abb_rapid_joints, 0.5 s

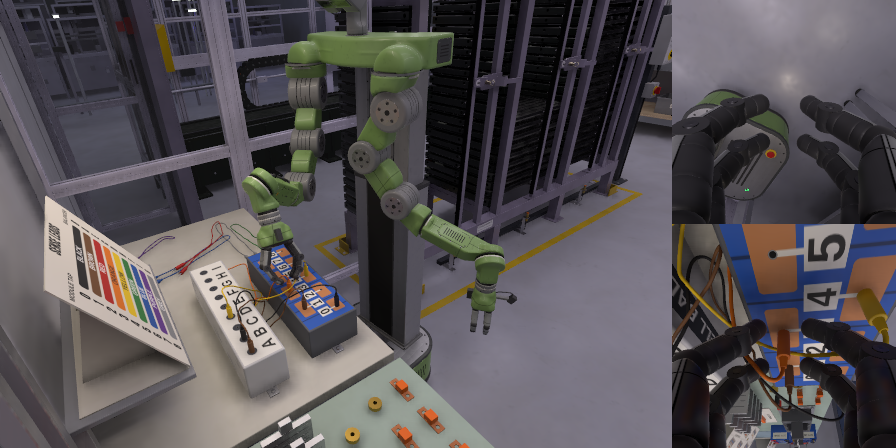R joints -34 17 20 84 62 -127 -81, 484 167 950, 9 41 -91, -98 22 0, 27, tips 18 -21 147, 18 22 146, -18 21 147, -18 -21 146. L joints 105 -31 57 47 155 86 -102, 4 490 669, 0 1 -100, 89 47 0, 24, tips 18 20 146, 18 -20 147, -18 -20 147, -18 20 147. Torso joints 738. Base. Camera 926 927 1586, -56 -67 -49, -75 66 -6
T_ROB_R: MoveAbsJ [-34.4,17.0,20.3,83.9,62.3,-127.2,-81.5], vmax, fine, tool0;
T_ROB_R: g_MoveTo 26.6;
T_ROB_R: Set_thumb [18.4,-21.0,147.0];
T_ROB_R: Set_index [18.4,21.7,146.5];
T_ROB_R: Set_middle [-18.4,21.2,146.7];
T_ROB_R: Set_ring [-18.4,-21.3,146.4];
T_ROB_L: MoveAbsJ [104.9,-31.4,57.4,46.9,155.1,86.1,-102.2], vmax, fine, tool0;
T_ROB_L: g_MoveTo 23.5;
T_ROB_L: Set_thumb [18.5,19.8,146.5];
T_ROB_L: Set_index [18.4,-19.7,146.6];
T_ROB_L: Set_middle [-18.4,-19.8,146.6];
T_ROB_L: Set_ring [-18.4,19.7,146.6];
Set_torso [738.0];
Set_base [0.0,0.0,0.0];

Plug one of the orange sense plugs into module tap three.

T_ROB_R: MoveAbsJ [-34.3,17.1,20.0,83.7,62.2,-126.9,-82.3], vmax, fine, tool0;
T_ROB_R: g_MoveTo 6.0;
T_ROB_R: Set_thumb [18.4,-8.8,147.0];
T_ROB_R: Set_index [18.4,12.2,146.5];
T_ROB_R: Set_middle [-18.4,11.5,146.7];
T_ROB_R: Set_ring [-18.4,-12.1,146.5];
T_ROB_L: g_MoveTo 23.3;
T_ROB_L: Set_index [18.4,-19.6,146.6];
T_ROB_L: Set_middle [-18.4,-19.7,146.5];
T_ROB_L: Set_ring [-18.4,19.4,146.5];
Set_base [0.1,0.0,0.0];
